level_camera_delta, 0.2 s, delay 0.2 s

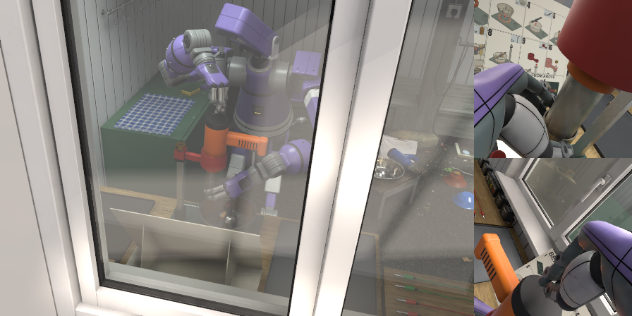R -24 632 1337, 6 98 -21, 50 -21 -84, 0, tips 15 44 121, 25 50 126, 4 49 125, -10 42 59. L -41 929 1337, -78 51 35, 40 -1 92, 38, tips 17 -19 124, 24 -73 125, 5 -71 125, -10 -43 56. Base. Camera 1087, 2 51 86, 100 -5 0

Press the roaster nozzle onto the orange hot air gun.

R506478517500500500541t499473502i501524502m501526501r500499506 L500500500500505500485t503459485i498523493m500519493r500500500
